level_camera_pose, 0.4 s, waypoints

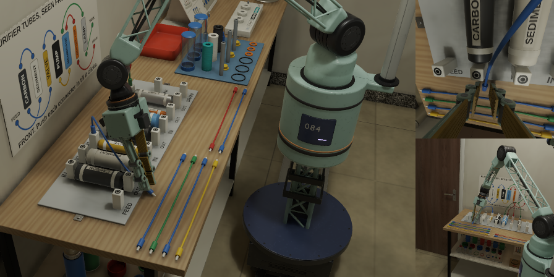R -131 1028 1180, 27 93 -25, 38 14 92, 24. Base. Camera 1075, 3 59 81, 100 -5 0
R467757545527593475538514592024 B500500500

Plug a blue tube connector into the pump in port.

R468759544526593474538515591024
